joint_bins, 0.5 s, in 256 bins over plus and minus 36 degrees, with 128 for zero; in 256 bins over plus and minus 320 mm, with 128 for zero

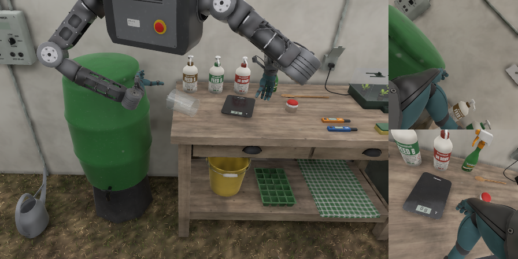R joints -20 62 -7 115 51 -68 36, 335 -378 1033, -46 14 -88, 88 -11 -47, 96, tips 15 -25 116, 21 118 116, 4 119 118, -13 120 114. L joints -43 33 -56 111 64 82 26, 166 122 1112, 90 -43 -2, -43 -90 1, 96, tips 15 36 106, 21 -130 107, 4 -130 108, -13 -131 104. Torso joints 629. Base. Camera -967 -546 1714, 76 30 -57, 39 -92 3

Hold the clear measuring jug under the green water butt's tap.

159 102 93 147 96 98 156 255 128 128 128 128 128 128 128 128 128 128 128 128 128 128 128 128 128 128 128 255 128 128 128 128 128 128 128 128 128 128 128 128 128 128 128 128
